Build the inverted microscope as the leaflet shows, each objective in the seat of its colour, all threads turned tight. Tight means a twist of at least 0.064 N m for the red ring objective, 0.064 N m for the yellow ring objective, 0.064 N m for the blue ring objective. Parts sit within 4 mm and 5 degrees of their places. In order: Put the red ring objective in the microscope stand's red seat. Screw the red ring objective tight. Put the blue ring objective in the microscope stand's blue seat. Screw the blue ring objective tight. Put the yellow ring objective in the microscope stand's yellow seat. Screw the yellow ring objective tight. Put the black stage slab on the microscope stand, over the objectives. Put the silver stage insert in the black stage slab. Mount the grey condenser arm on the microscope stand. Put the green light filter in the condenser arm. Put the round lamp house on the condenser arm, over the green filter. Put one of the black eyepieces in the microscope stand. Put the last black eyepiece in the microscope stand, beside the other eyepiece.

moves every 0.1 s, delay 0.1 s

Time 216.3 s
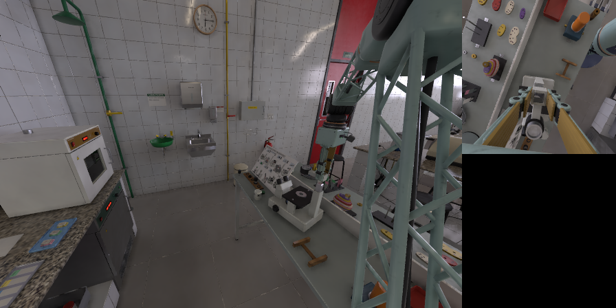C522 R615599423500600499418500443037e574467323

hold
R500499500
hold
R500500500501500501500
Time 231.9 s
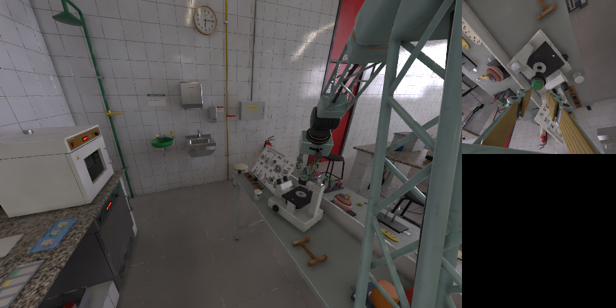C522 R598597439514587547404500528044e560458305

R457516502498497500500
R455525506498497500500
R457528508
R459532510499498501500
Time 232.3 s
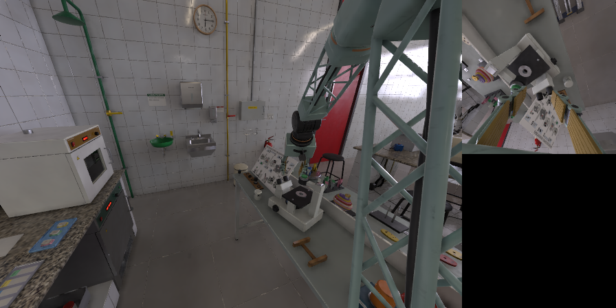C522 R578604440514588545403503524071e553459310

R461536512498498501500
R464537515
R466537518500498502500
R470536522
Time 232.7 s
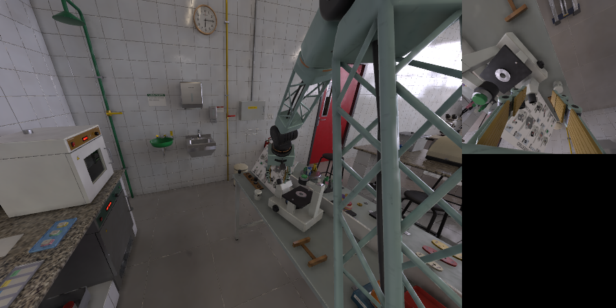C522 R561620446513589543403504523071e548465325

R474535528500499502500
R478535533500499502500
R481533536501499502500
R484532535502499502500
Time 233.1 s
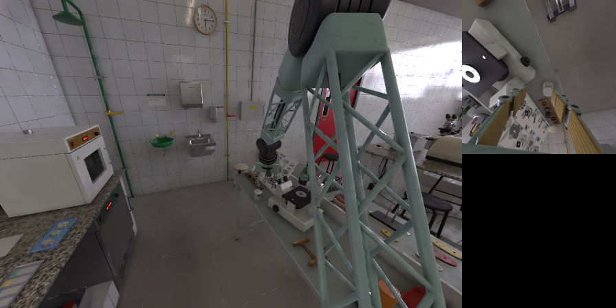C522 R550636459512590542402502522071e543475344

R487530532
R492525525
R496519518502499501500
R500512510
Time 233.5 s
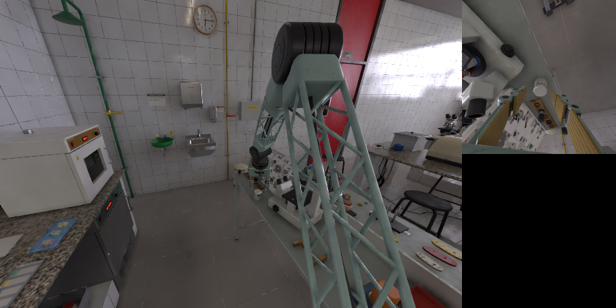C522 R544648471510590543402501521071e541485357

R502507506502500501500
hold
hold
hold
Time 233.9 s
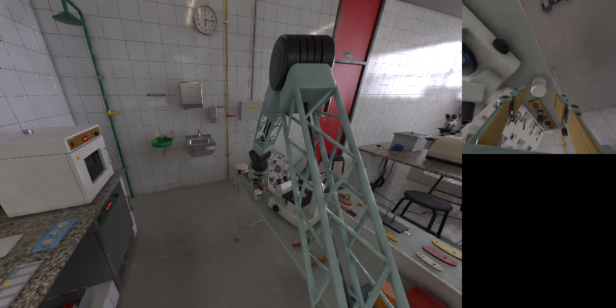C522 R544651473509589544402500521071e541486358

hold
hold
R500504502
R501509504
R502516508
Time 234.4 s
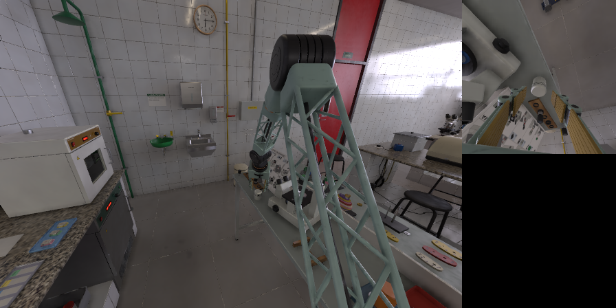C522 R545652474509589544402500521071e541487360

R503520511
R503524513
R503524512
R502519510501499500500
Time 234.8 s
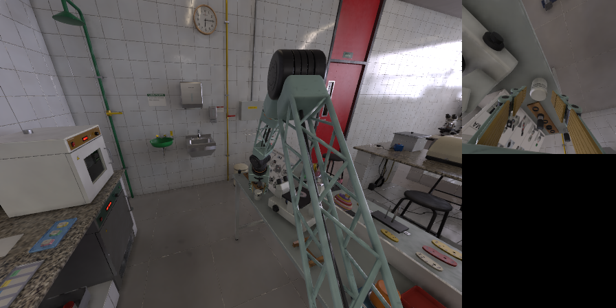C522 R546662479509589544402500521071e541495368

R502513507
R502507504
R501503503
hold
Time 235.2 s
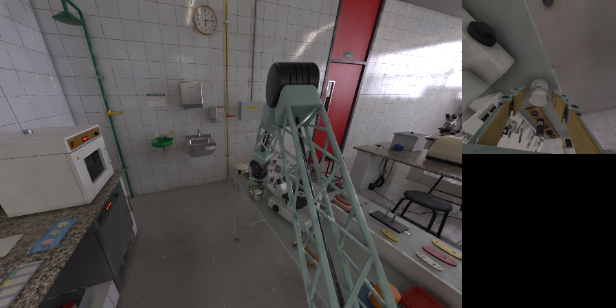C522 R546667481509589544402500520071e542498372

R500500500
hold
hold
hold
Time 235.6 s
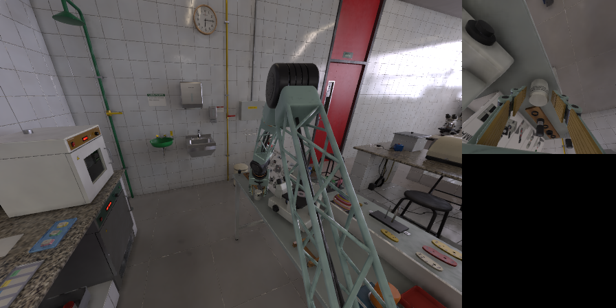C522 R546667481509589545402500520071e542498372

R500500500500500500466
hold
hold
hold
hold
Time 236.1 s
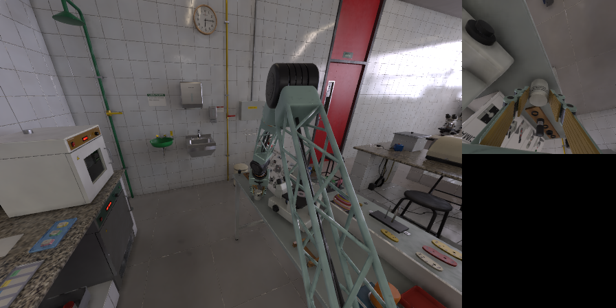C522 R546667481509589545402500520052e542498372

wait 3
R500496499
R500490498
R500481492500500499500
R500474485499499499500
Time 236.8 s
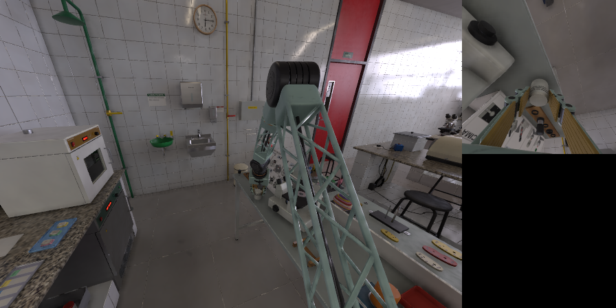C522 R546664481509589545402500520052e542495368

R499466477498498499500
R500463470497498499500
R502462465497498499500
R506461464497498499500
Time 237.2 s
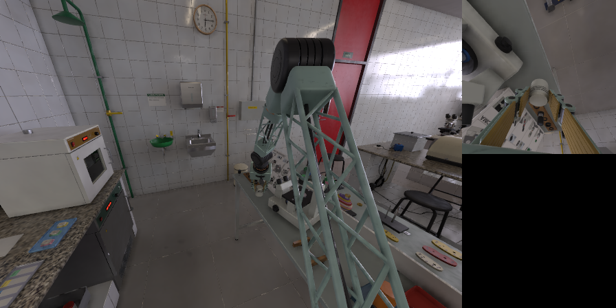C522 R547649470510589544402502518052e543482353

R512461467
R519461470498500499500
R525461473499501499500
R528460476
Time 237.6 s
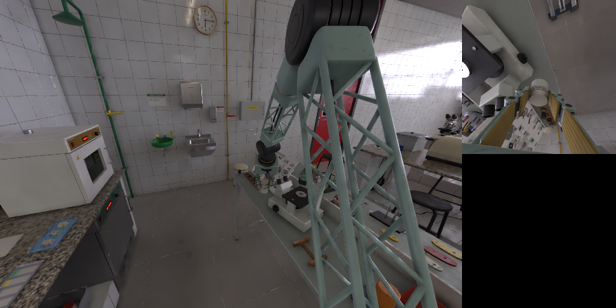C522 R553632456510590543401503516052e547470334

R530460477500502500500
R530460478501502500500
R531460478502503500500
R533461479502503500500
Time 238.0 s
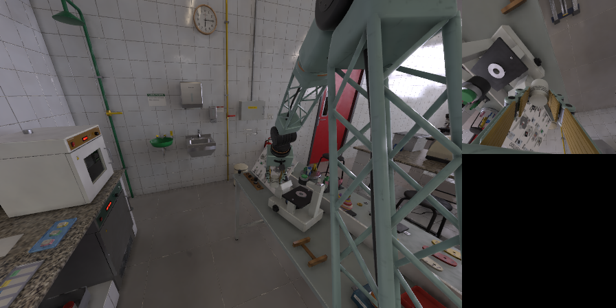C522 R566614446510589545402502518052e552461316

R536463484501503500500
R540465488502504499500
R543469493502504499500
R544470495503505499500
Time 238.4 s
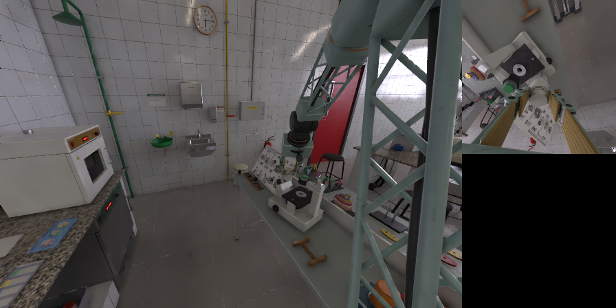C522 R582598439511587547403500522052e556457302

R541476498503505499500
R535484498503504499500
R525495499
R515503499
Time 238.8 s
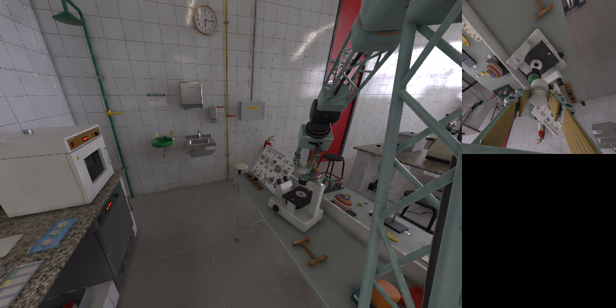C522 R599589438513586550404498527052e560456299

R506507500
R501507500
hold
hold
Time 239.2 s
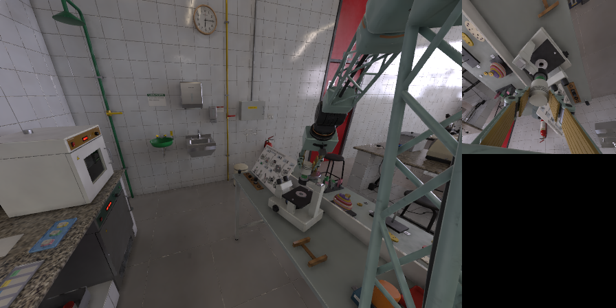C522 R601592438514585550404500528052e560456300

hold
hold
hold
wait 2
R500506500501501500500
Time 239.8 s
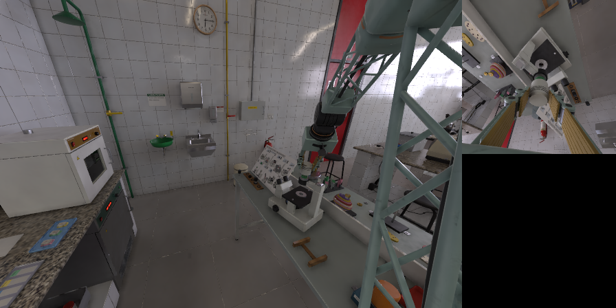C522 R601592438514585550404500528052e560456300

R500512500
R500514500501500499500
R500511499
R500508499
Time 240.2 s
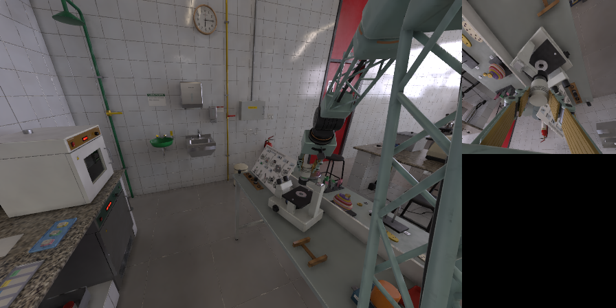C522 R601596438515585551404500529052e561457302

R500505500
R500503500
hold
R500501501
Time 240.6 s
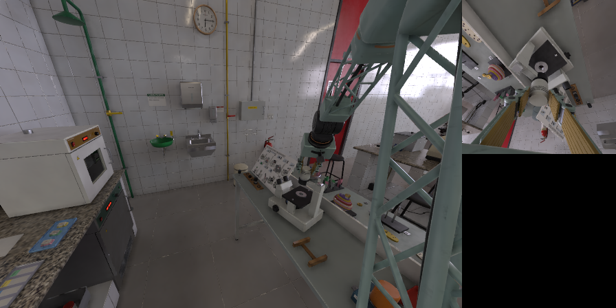C522 R601599438515585551404500529052e561457303

R500500502
R501500502
R501500501
R501501502498500501500
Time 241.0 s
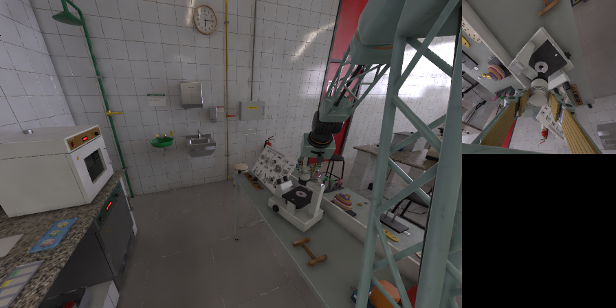C522 R601599438515585551404500529052e561458304

R501501503496501501500
R501502503495500501500
R500502501497500501500
R500503500499500501500
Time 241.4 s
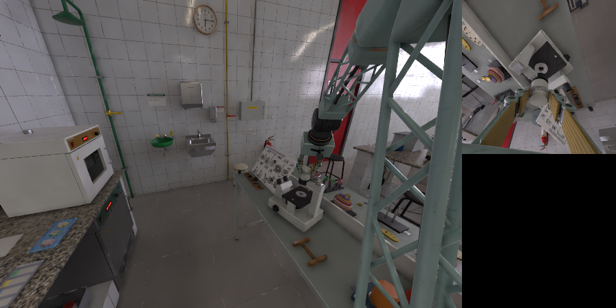C522 R602600439514588545404500529052e562459308

R500504500
R500505500
R500503500
hold
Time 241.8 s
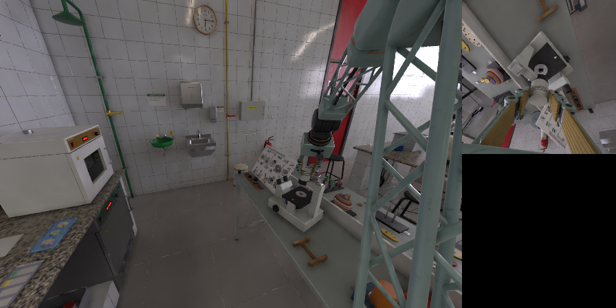C522 R602602439513589545404500529052e563459308

R500501500
hold
hold
R500500500
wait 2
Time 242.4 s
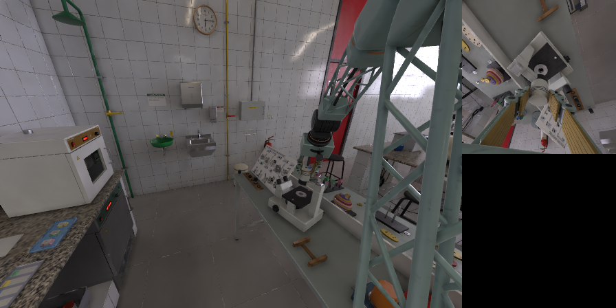C522 R602602439513588545404500529052e563459308

hold
R500500500500500500513
hold
hold
hold
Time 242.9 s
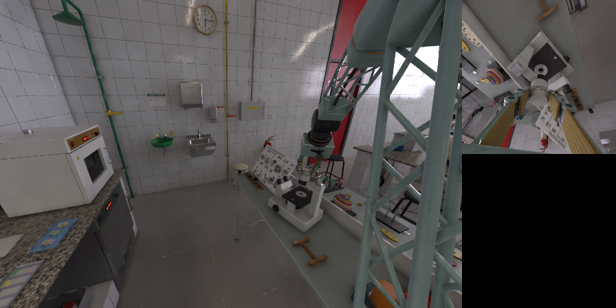C522 R602602439513588545404500529064e563459308

hold
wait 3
R500497500
R499492499
R498482498
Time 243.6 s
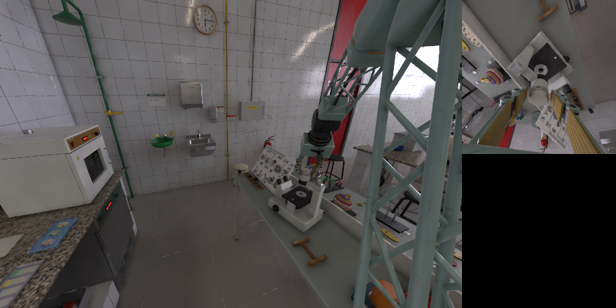C522 R601601439513588545404500529065e562459307

R496473498501500499483
R492467503503499499500
R488468511505498499500
R484482522504497499500
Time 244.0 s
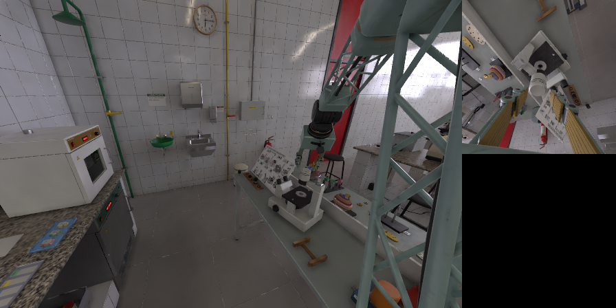C522 R599588440514587548404500528051e559456300

R480498530503496499500
R478516535502495499500
R477527537501495500500
R476533538500495501500
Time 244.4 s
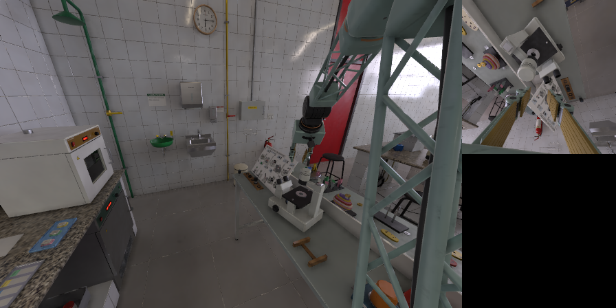C522 R590589453512585551402501522048e558460312

R476535538500495501500
R476534537501495501500
R476534537501495501500
R476534537501496500500
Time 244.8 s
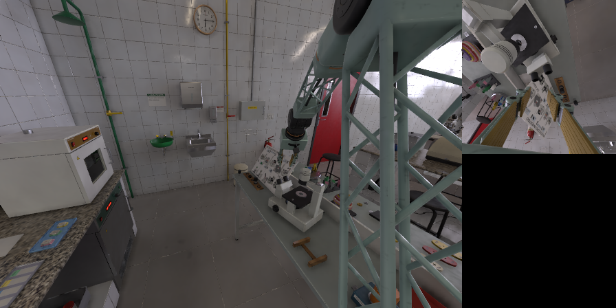C522 R581602467509586550401500516048e558466326

R475535537501496500500
R475535537501496501500
R476534537502496501500
R475534538503496500500
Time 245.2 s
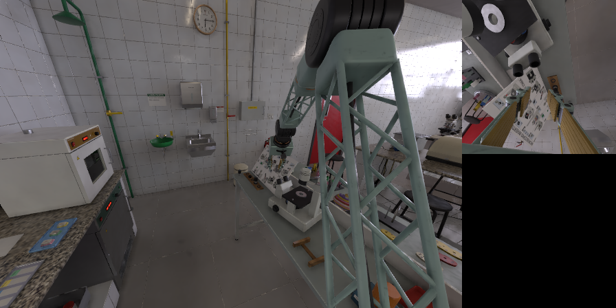C522 R568619485506587550401501510048e555479349

R476534538503496500500
R476535538503496501500
R476535537503497501500
R477533536503497500500
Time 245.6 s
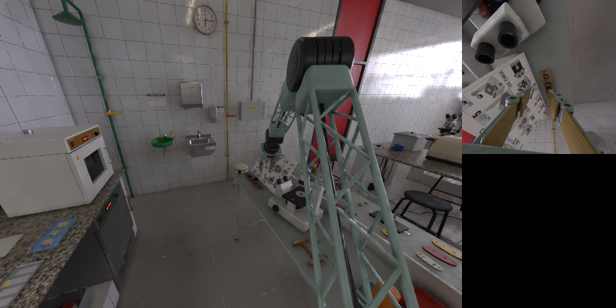C522 R558633502503586551400500505048e551492365

R480531533503497500500
R487527526503498500500
R492522519
R496515511503499501500
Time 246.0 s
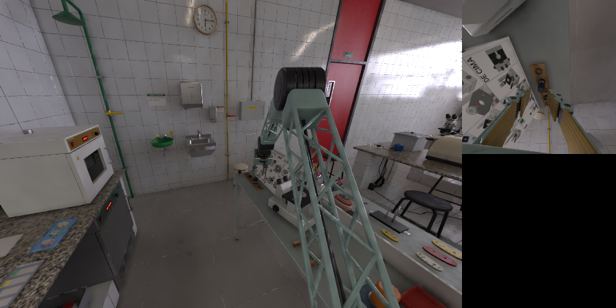C522 R550646515502585553400501502048e548503377

R499509506
hold
R499502500
hold
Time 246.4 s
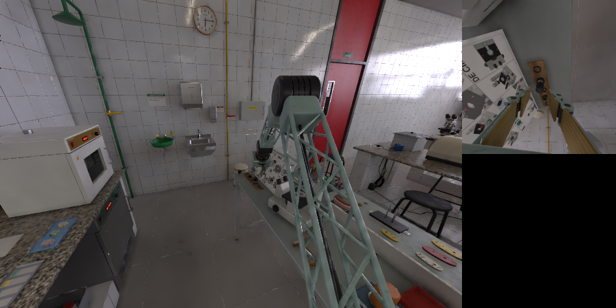C522 R550649517501584554400500501048e548505378

hold
hold
R500503502
R500508505
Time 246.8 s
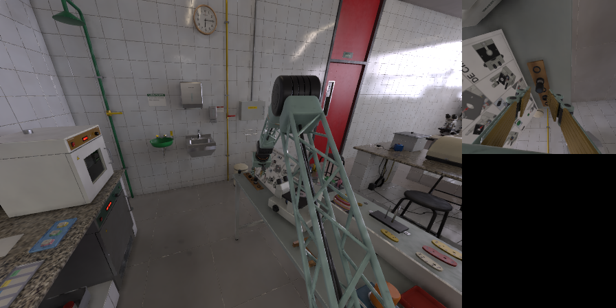C522 R549649517501584555400500501048e548505379

R500516509
R499521511
R499524513500500500500
R499523514
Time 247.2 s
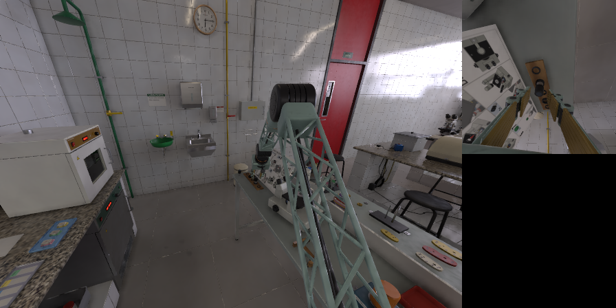C522 R549656521501584554400500501048e548510382

R500519511
R500513508
R500507504
R500504502
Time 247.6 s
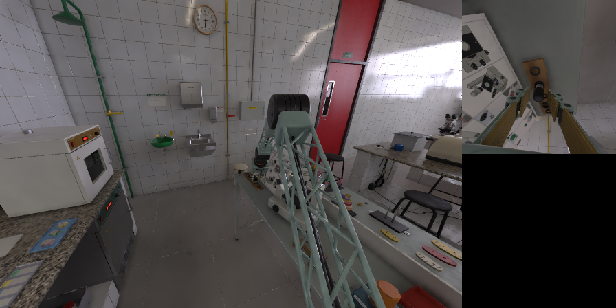C522 R549664526501584554400500501048e548518389

R500501501500499500500
hold
R500500500500500500500
hold
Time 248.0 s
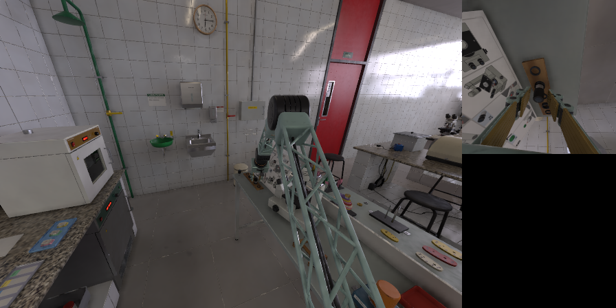C522 R549665526500584554400500501048e548519389

hold
R500500500500500500466
hold
hold
hold
